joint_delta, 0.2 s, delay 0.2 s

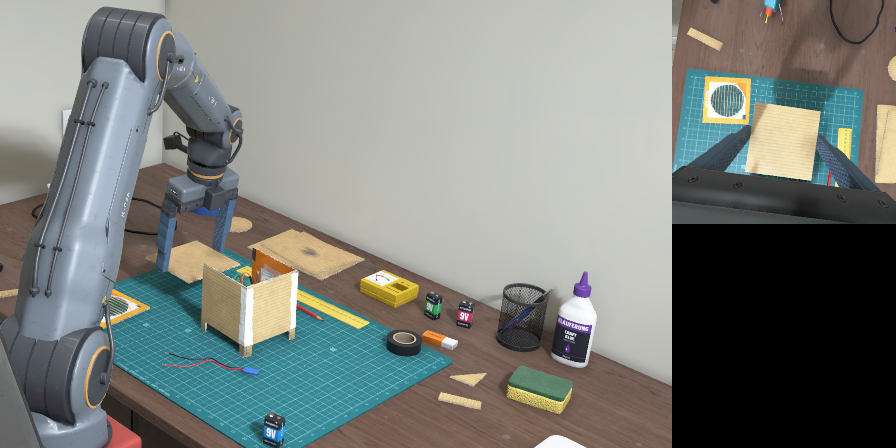R joints -29 30 95 12 49 -67, 619 350 92, 2 20 -98, 100 -3 1, 119. Torso joints 502. Camera -585 -998 937, 71 59 -39, 67 -74 8

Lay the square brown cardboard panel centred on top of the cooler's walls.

R525433485489586501496
